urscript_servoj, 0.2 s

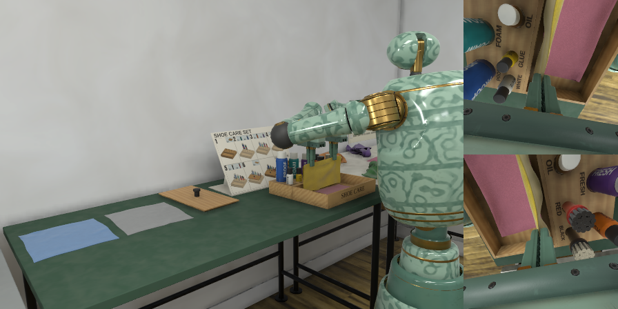R joints 89 25 -83 103 122 -117 26, 458 -75 147, 0 0 -100, 100 1 0, 2. L joints 81 26 -73 105 122 -128 32, 454 85 144, 0 0 -100, -100 0 0, 2. Torso joints 301. Base. Camera -513 1290 466, 76 -62 -18, -63 -77 -3
servoj([1.5533, 0.4393, -1.4422, 1.8009, 2.1215, -2.0417, 0.4543]) # right
rq_move(250) # right
servoj([1.4142, 0.4515, -1.2827, 1.8390, 2.1328, -2.2314, 0.5515]) # left
rq_move(250) # left
set_torso([0.301])
set_base([0.000, 0.000, 0.0000])

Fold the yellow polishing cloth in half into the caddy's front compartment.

servoj([1.5211, 0.4510, -1.4425, 1.8327, 2.0745, -2.0189, 0.4581]) # right
rq_move(255) # right
servoj([1.3838, 0.4588, -1.2854, 1.8684, 2.1029, -2.2231, 0.5633]) # left
rq_move(255) # left
